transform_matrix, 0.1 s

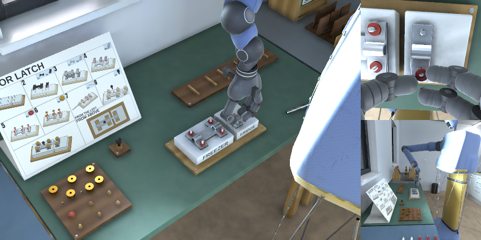R 420 -226 79, 0 0 -100, -35 -94 0, 4, tips 0 -15 159, 15 15 161, -15 7 158. Base. Camera 48 766 1111, 36 -61 -71, -86 -52 1
matrix: 0.938 -0.347 0.001 0.420 -0.347 -0.938 0.000 -0.226 0.001 0.000 -1.000 0.079; gripper: 0.004; thumb: 0.000 -0.015 0.159; index: 0.015 0.015 0.161; middle: -0.015 0.007 0.158
base: 0.000 0.000 0.000

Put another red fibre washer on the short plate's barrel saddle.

matrix: 0.937 -0.350 0.002 0.420 -0.350 -0.937 0.000 -0.226 0.001 -0.001 -1.000 0.079; gripper: 0.000; thumb: 0.000 -0.011 0.157; index: 0.015 0.008 0.157
